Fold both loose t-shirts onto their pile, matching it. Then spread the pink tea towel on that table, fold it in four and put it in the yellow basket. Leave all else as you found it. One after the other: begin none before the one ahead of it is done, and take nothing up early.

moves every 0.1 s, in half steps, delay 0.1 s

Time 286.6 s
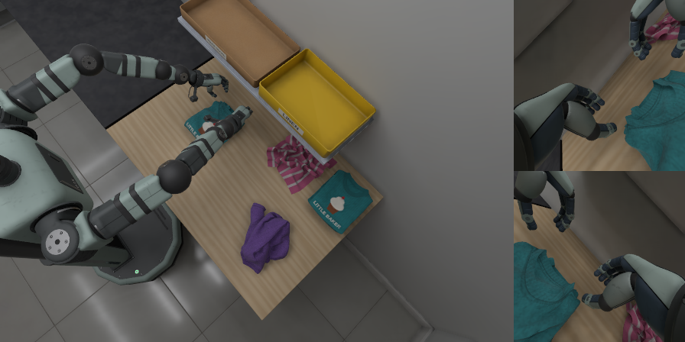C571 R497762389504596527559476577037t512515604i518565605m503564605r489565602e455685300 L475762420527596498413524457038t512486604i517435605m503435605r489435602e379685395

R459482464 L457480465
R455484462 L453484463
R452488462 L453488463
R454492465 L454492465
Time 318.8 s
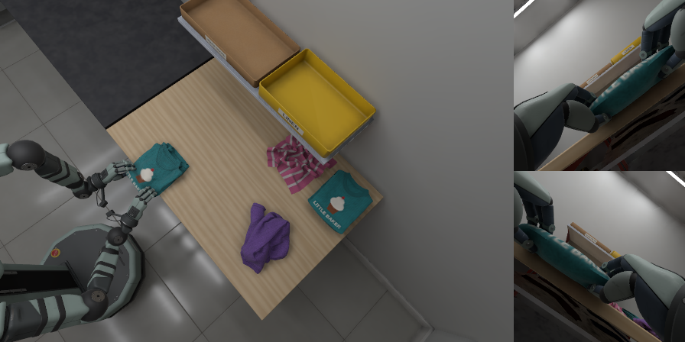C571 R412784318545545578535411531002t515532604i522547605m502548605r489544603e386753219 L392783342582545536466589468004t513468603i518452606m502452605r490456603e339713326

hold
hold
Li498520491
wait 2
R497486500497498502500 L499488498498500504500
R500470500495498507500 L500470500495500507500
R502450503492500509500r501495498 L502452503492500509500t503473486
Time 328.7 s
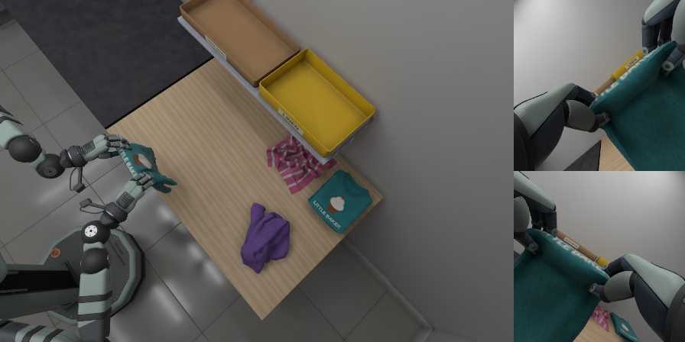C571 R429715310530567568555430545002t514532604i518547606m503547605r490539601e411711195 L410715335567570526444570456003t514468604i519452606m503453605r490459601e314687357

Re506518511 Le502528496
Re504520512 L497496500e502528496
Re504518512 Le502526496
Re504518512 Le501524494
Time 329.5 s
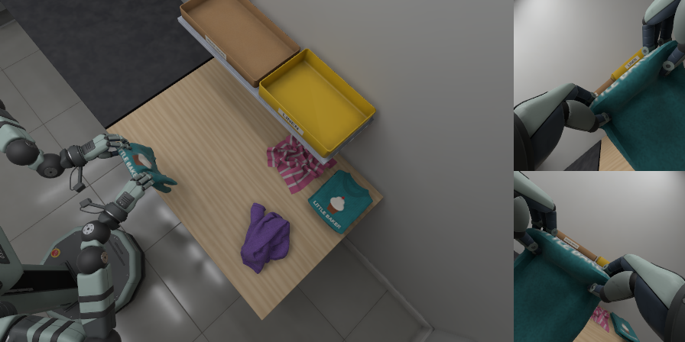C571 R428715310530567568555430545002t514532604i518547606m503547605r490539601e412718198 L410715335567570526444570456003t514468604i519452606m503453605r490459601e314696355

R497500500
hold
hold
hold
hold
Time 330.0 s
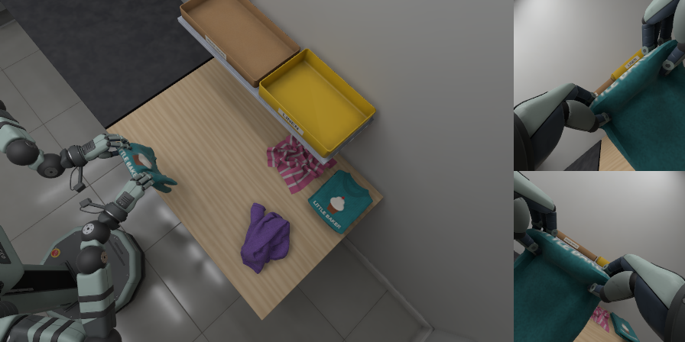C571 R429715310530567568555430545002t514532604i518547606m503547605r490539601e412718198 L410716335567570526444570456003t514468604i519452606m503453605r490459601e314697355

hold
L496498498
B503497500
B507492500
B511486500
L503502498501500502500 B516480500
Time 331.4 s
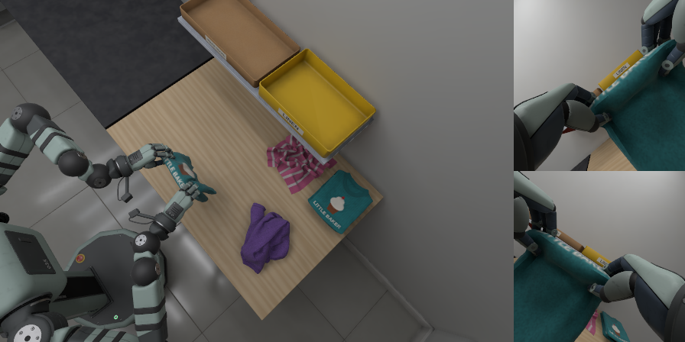C571 R472715301530567568555430545002t514532604i518547606m503547605r490539601e456718189 L454716325567570527444570456003t514468604i519452606m503453605r490459601e358697345

B543447500
B545446500
B546445500
B546445500
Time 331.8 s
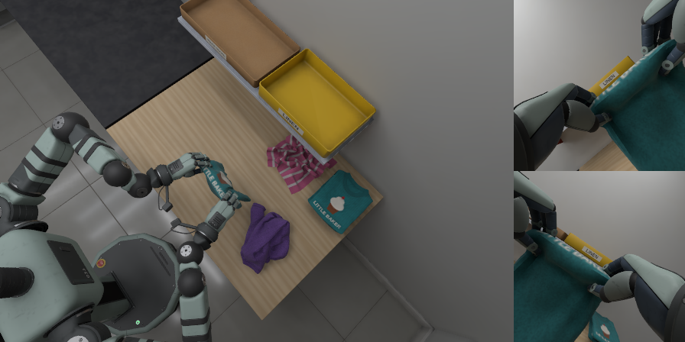C571 R503715294530567568555430545002t514532604i518547606m503547605r490539601e486718183 L484716319567570527444570456003t514468604i519452606m503453605r490459601e388697339

B545445500
B545445500
B544446501
B544447501
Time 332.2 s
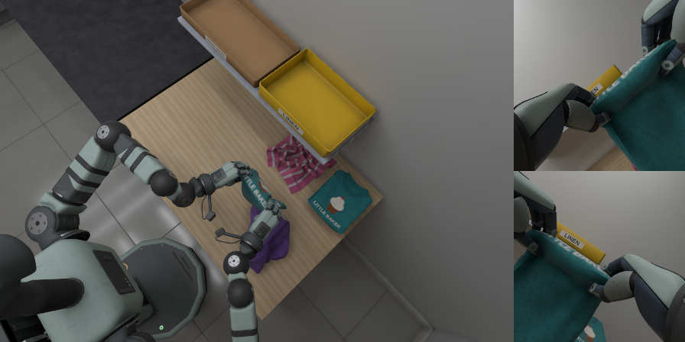C571 R529716288530567568555430545002t514532604i518547606m503547605r490539601e517718176 L511716313567570527444570456003t514468604i519452606m503453605r490459601e418696332

B542449500
B539452499
B536456500
B533460500
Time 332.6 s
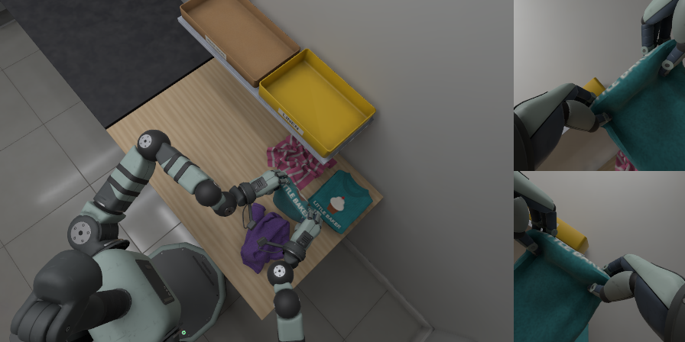C571 R560716282530567568556430545002t514532604i518547606m503547605r490539601e543718170 L542716307566570527444570456003t514468604i519452606m503453605r490459601e445696327

B530464500
B526468500
B522473500
B519477500
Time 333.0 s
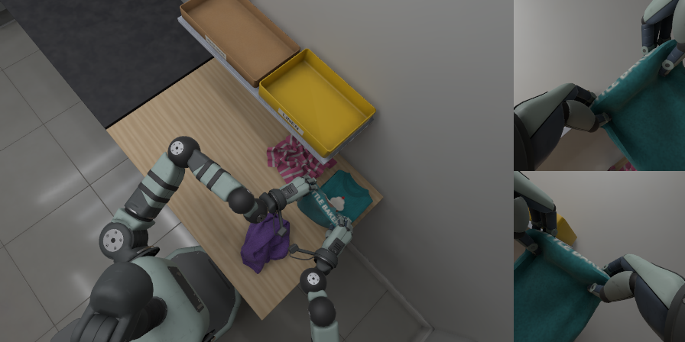C571 R576716279530567568555430545002t514532604i518547606m503547605r490539601e561718167 L558716303566570527444570456003t514468604i519452606m503453605r490459601e463696323

B515483500
B510488501
B505494500
hold
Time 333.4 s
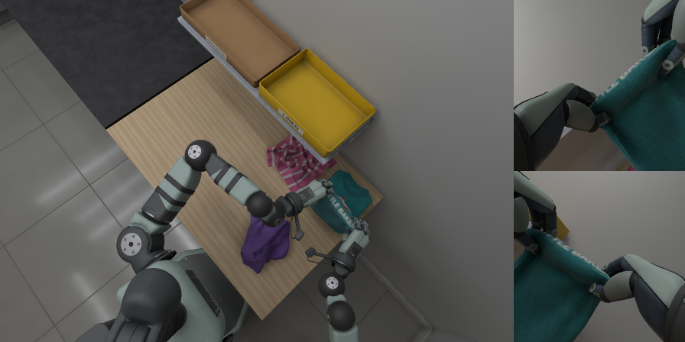C571 R585716277529567568555430545002t514532604i518547606m503547605r490539601e569718165 L567716302566570527444570456003t514468604i519452606m503453605r490459601e470696321

hold
hold
hold
hold
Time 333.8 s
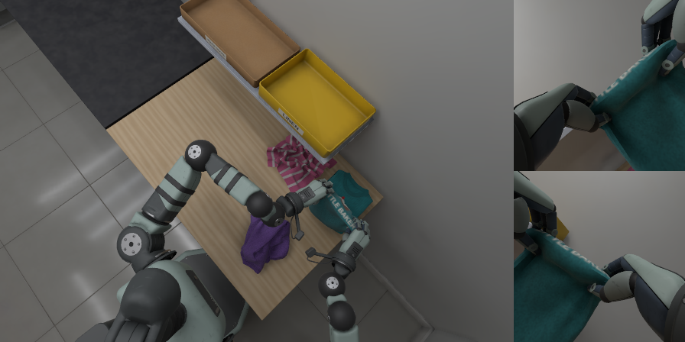C571 R585715277530567568555430545002t514532604i518547606m503547605r490539601e569718165 L566715302567570527444570456003t514468604i519452606m503453605r490459601e470696321

R497498500
hold
hold
hold
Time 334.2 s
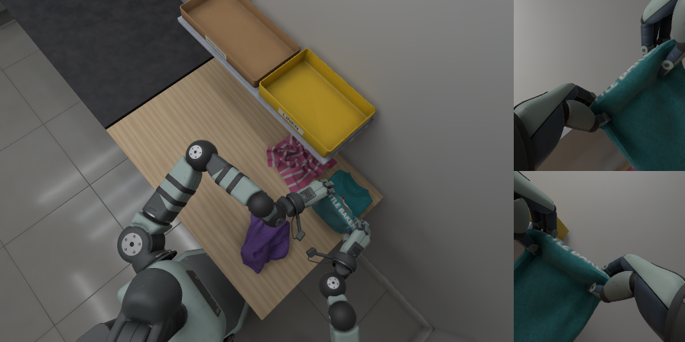C571 R585715277530567568555430545002t514532604i518547606m503547605r490539601e569718165 L566716301567570527444570456003t514468604i519452606m503453605r490459601e470697321

R497498500
hold
hold
hold
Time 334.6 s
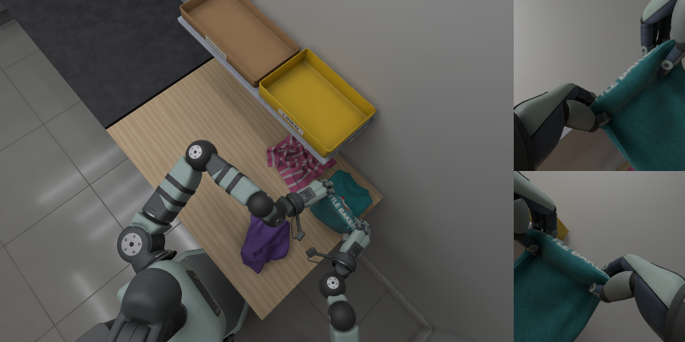C571 R585715277530567568555430545002t514532604i518547606m503547605r490539601e569718165 L567716301566570527444570456003t514468604i519452606m503453605r490459601e470697321

hold
hold
hold
hold
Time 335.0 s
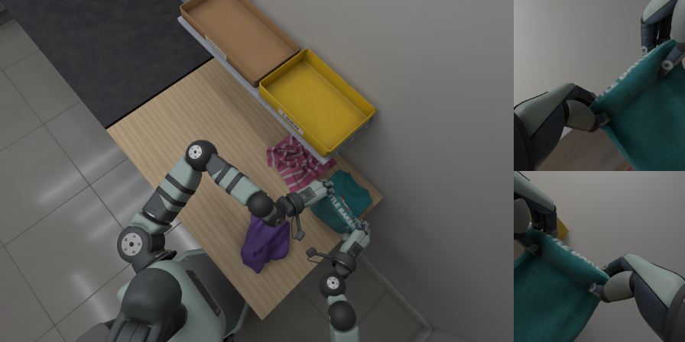C571 R585715277530567568555430545002t514532604i518547606m503547605r490539601e569718165 L566716302567570527444570456003t514468604i519452606m503453605r490459601e470697321

R497498500
hold
hold
hold
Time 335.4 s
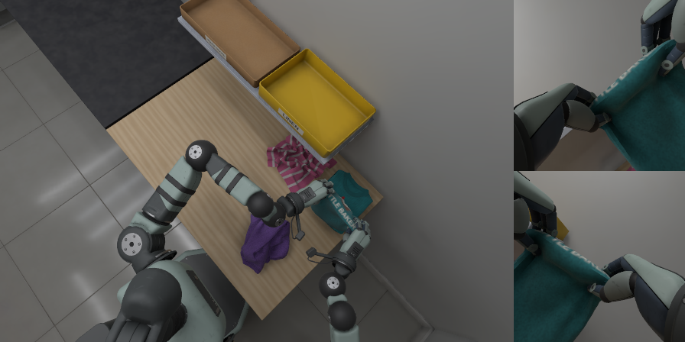C571 R585715277530567568555430545002t514532604i518547606m503547605r490539601e569718165 L566716302567570527444570456003t514468604i519452606m503453605r490459601e470697321

hold
hold
hold
hold
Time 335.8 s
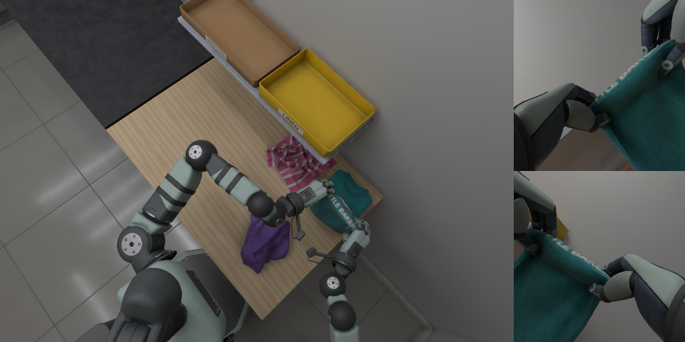C571 R585715277530567568555430545002t514532604i518547606m503547605r490539601e569718165 L566716302567570527444570456003t514468604i519452606m503453605r490459601e470696321

hold
hold
hold
hold
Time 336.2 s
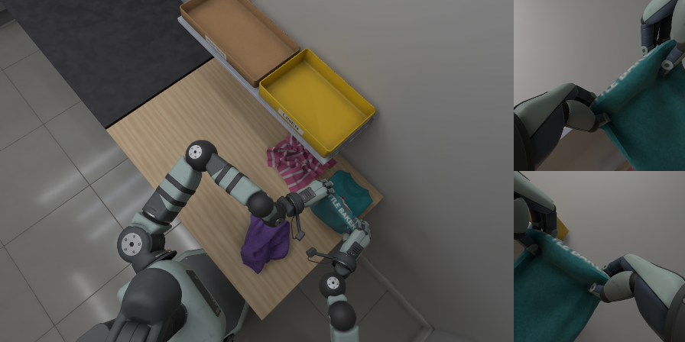C571 R585715277530567568555430545002t514532604i518547606m503547605r490539601e569718165 L566716302567570527444570456003t514468604i519452606m503453605r490459601e470696321

hold
R508500507502498499500 L504500505502498499500
R518504513503496498500 L514504512503496498500
R531510524508494497500 L528508519508494497500
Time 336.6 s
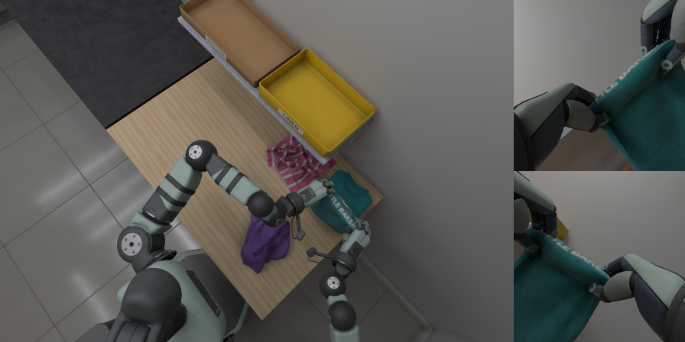C571 R586716278530566569555429545002t514532604i518547606m503547605r490539601e569719165 L567716302567569528445571456003t514468604i519452606m503453605r490459601e471697321

R540512532509492495500 L536512525509490495500
R549514535509492495500 L542514530509488495500
R552514540511492494500 L547516534511490494500
R553516545512492493500e502532542 L550516540511490494500
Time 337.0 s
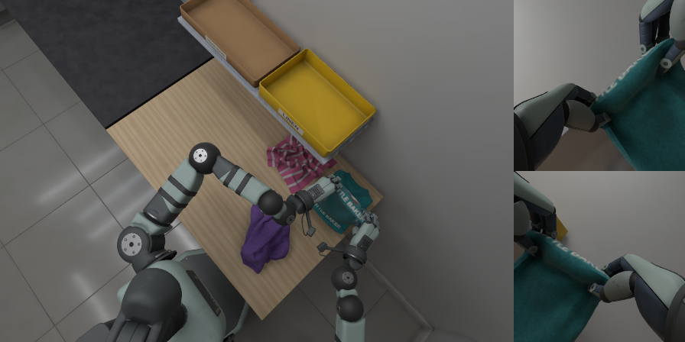C571 R596719285527561574550425543002t514532604i518547606m503547605r490539601e569723169 L577719309566565537450575457003t514468604i519452606m503453605r490459601e475695317

R552516546512492493500e501532550 L549516543509490493500
R550514547511494491500 L549518543509494493500
R550514547511496491500 L550516544511496491500
R550514547511498491500 L549514545510498490500
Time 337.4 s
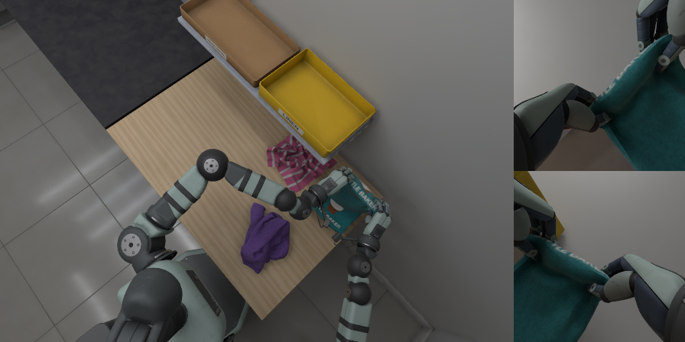C571 R608722295527553580543419539002t514533604i518547606m503547605r490539601e569728180 L588722319567558546457581461003t514468604i519452606m503453605r490459601e481694311

R549514545511498491500 L549516545510498490500
R549514548509498493500 L550518547508498491500i498521491
R549516548508498494500 L550518547507498492500
R545514544505500493500m501489495 L542518543r500502499
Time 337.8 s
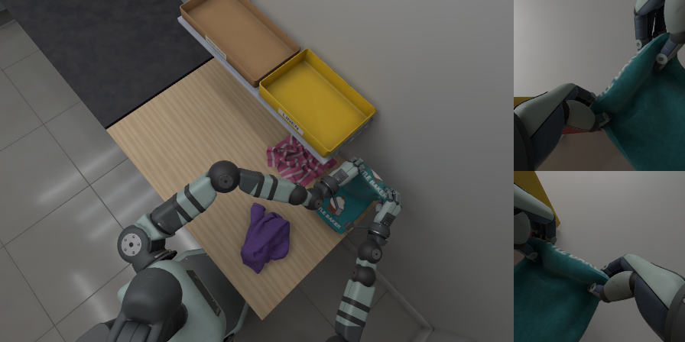C571 R620726306528545585537414534002t514533604i518547606m503547605r490539601e567730196 L600725329570550551463586466003t514468604i517452606m503453605r490460601e490701303

R540512537503502495500 L535516538503500498500i500521490
R530508528 L526510530503500498500
R519508518502500499500 L519506521502500496500
R508502507 L506502511t503471485
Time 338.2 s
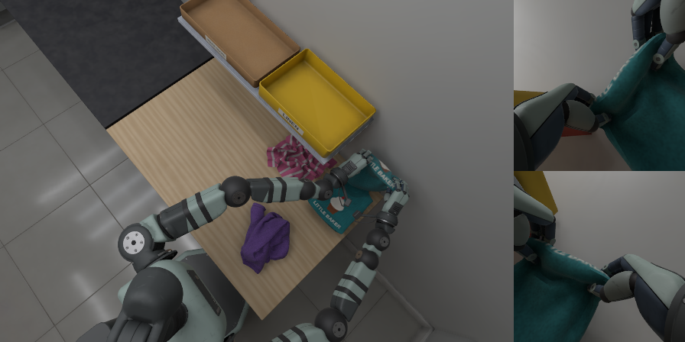C571 R628729314529543586535412532002t514533604i518548606m502546605r490539601e562730211 L609728337571548552464588468003t514468604i518452606m503453605r490459601e496712295

hold
R495496497500502500500
hold
hold
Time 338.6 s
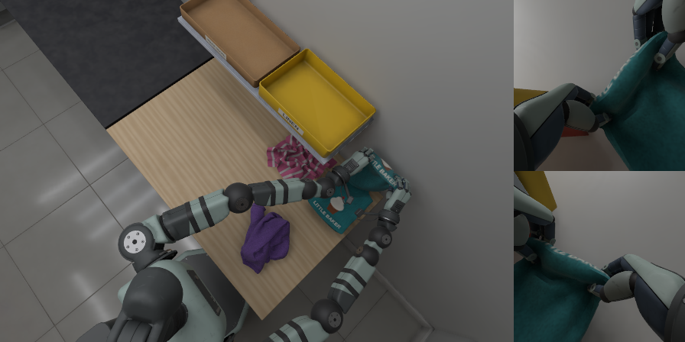C571 R629729315529542586535412532002t514533604i518548606m502546605r490539601e561729213 L610729338571547552465588469003t514468604i518452606m503453605r490459601e496713295

hold
hold
R492496496
R489496496 L490498497
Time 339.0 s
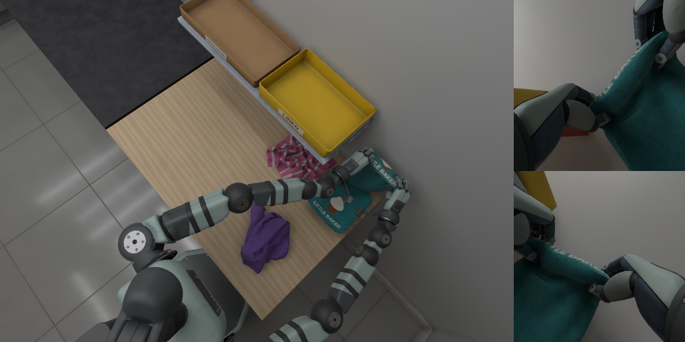C571 R629729315529542586535412532002t514533604i518548606m502546605r490539601e561730212 L610729338571547552465588468003t514468604i518452606m503453605r490459601e496713295

hold
hold
hold
hold
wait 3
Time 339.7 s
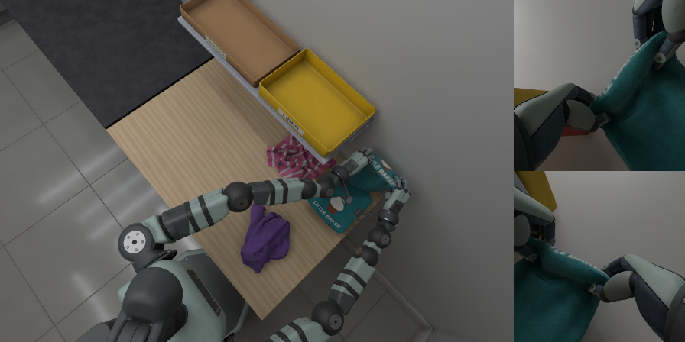C571 R629729314529542586535412532002t514533604i518548606m502546605r490539601e561730212 L609729338571547552465588468003t514468604i518452606m503453605r490459601e496713295

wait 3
R504496505506500495500 L499502508505498496500
R506500508508500491500e452498581 L502506512508498491500
R499512506505500491500e452494574 L498512507507500492500
R496518498e470492542 L491516502503500495500
